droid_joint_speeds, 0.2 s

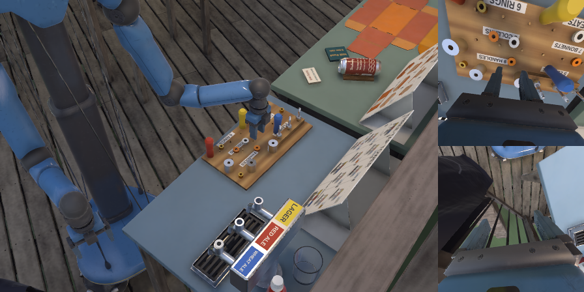R joints -7 9 104 0 -113 7, 478 -165 150, 0 0 -100, 0 100 0, 94. L joints 50 13 92 0 -105 -34, 357 545 113, 0 -1 -100, -27 96 -1, 38. Torso joints 833. Base. Camera 1244 -154 1341, -56 33 -76, 54 84 -4

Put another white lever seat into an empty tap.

[0.00, 0.00, 0.00, 0.00, 0.00, 0.00, 0.00, 0.56, 0.06, -0.26, 0.00, 0.20, -0.56, 0.60, 0.000, 0.000, 0.000, 0.00]
